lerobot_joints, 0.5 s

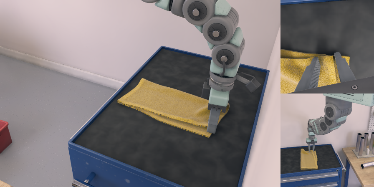R joints 3 20 15 3 17 -26 -9, 660 -264 978, 2 4 -100, -42 -91 -4, 33. Torso joints 557. Camera 336 -884 1555, 14 80 -58, 99 -15 2
{"j1.pos": 2.6, "j2.pos": 20.5, "j3.pos": 15.3, "j4.pos": 3.1, "j5.pos": 16.9, "j6.pos": -26.0, "j7.pos": -9.1, "grip.pos": 30, "t1.pos": 557.3}

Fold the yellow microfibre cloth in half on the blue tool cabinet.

{"j1.pos": 2.6, "j2.pos": 20.6, "j3.pos": 15.0, "j4.pos": 2.8, "j5.pos": 16.1, "j6.pos": -25.8, "j7.pos": -8.5, "grip.pos": 21, "t1.pos": 557.2}
